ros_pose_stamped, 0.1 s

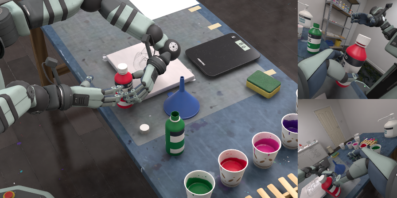R 447 108 241, 14 93 -33, 98 -18 -9, 77, tips 13 -6 105, 18 84 106, 3 84 106, -10 85 102. L 440 252 91, -83 -46 -32, -49 87 0, 45, tips 12 -11 104, 18 -67 105, 4 -68 106, -11 -69 102. Camera 849 -787 1104, -22 69 -69, 96 27 -3
right_pose: {position: {x: 0.4470, y: 0.1084, z: 0.2411}, orientation: {x: -0.641, y: -0.504, z: -0.421, w: 0.398}}
right_gripper: {position: 0.0773}
right_thumb: {thumb_x: 0.0126, thumb_y: -0.0058, thumb_z: 0.1046}
right_index: {index_x: 0.0177, index_y: 0.0842, index_z: 0.1055}
right_middle: {middle_x: 0.0033, middle_y: 0.0842, middle_z: 0.1055}
right_ring: {ring_x: -0.0105, ring_y: 0.0847, ring_z: 0.1022}
left_pose: {position: {x: 0.4403, y: 0.2525, z: 0.0914}, orientation: {x: 0.202, y: -0.786, z: 0.148, w: 0.565}}
left_gripper: {position: 0.0445}
left_thumb: {thumb_x: 0.0124, thumb_y: -0.0105, thumb_z: 0.1041}
left_index: {index_x: 0.0176, index_y: -0.0670, index_z: 0.1053}
left_middle: {middle_x: 0.0038, middle_y: -0.0684, middle_z: 0.1056}
left_ring: {ring_x: -0.0108, ring_y: -0.0691, ring_z: 0.1021}

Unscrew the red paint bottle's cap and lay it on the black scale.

right_pose: {position: {x: 0.4469, y: 0.1084, z: 0.2413}, orientation: {x: -0.641, y: -0.504, z: -0.421, w: 0.398}}
right_gripper: {position: 0.0775}
right_thumb: {thumb_x: 0.0121, thumb_y: -0.0058, thumb_z: 0.1052}
right_index: {index_x: 0.0176, index_y: 0.0840, index_z: 0.1056}
right_middle: {middle_x: 0.0034, middle_y: 0.0844, middle_z: 0.1055}
right_ring: {ring_x: -0.0106, ring_y: 0.0849, ring_z: 0.1022}
left_pose: {position: {x: 0.4363, y: 0.2522, z: 0.0684}, orientation: {x: 0.199, y: -0.785, z: 0.150, w: 0.567}}
left_gripper: {position: 0.0301}
left_thumb: {thumb_x: 0.0154, thumb_y: -0.0443, thumb_z: 0.0943}
left_index: {index_x: 0.0175, index_y: -0.0460, index_z: 0.1005}
left_middle: {middle_x: 0.0034, middle_y: -0.0563, middle_z: 0.1023}
left_ring: {ring_x: -0.0099, ring_y: -0.0638, ring_z: 0.1019}
